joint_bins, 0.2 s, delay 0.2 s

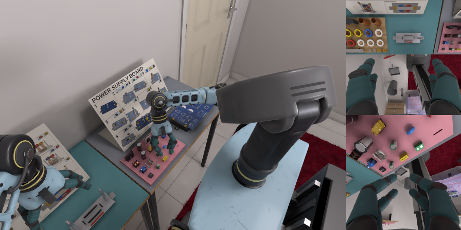R joints 58 41 -63 108 -84 98 10, 362 -92 117, -38 26 -89, -58 -82 1, 24, tips 19 -20 131, 19 20 131, -19 20 131, -19 -20 131. L joints 126 69 -98 116 -67 107 -41, 384 282 319, 0 0 -100, 0 -100 0, 112, tips 19 66 131, 19 -66 131, -19 -66 131, -19 66 131. Torso joints 679. Base. Camera 70 247 814, 41 -55 -73, -79 -61 2

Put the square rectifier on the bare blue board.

129 127 127 127 128 128 128 54 128 128 128 128 128 128 128 128 128 128 128 128 128 128 128 128 128 128 128 255 128 128 128 128 128 128 128 128 128 128 128 128 128 128 128 128
